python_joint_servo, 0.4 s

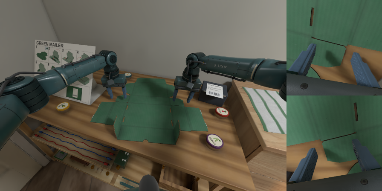R joints 98 26 -109 63 -72 77 -143, 590 -176 39, 0 9 -100, 5 99 9, 64. L joints 85 21 -83 55 87 -88 31, 608 156 38, 1 -8 -100, 5 100 -8, 64. Torso joints 267. Base. Head 2 38. Camera 116 3 428, 79 3 -61, 4 -100 0
right.servo_j([1.710, 0.450, -1.902, 1.097, -1.258, 1.341, -2.498])
right.gripper.move(0.064)
left.servo_j([1.488, 0.373, -1.454, 0.967, 1.522, -1.544, 0.533])
left.gripper.move(0.064)
torso.move(0.267)
base.move(0.000, 0.000, 0.000)
head.move(0.038, 0.661)

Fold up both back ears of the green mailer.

right.servo_j([1.642, 0.413, -1.907, 1.013, -1.274, 1.296, -2.543])
left.servo_j([1.450, 0.332, -1.488, 0.873, 1.517, -1.475, 0.480])
torso.move(0.268)
head.move(0.040, 0.660)
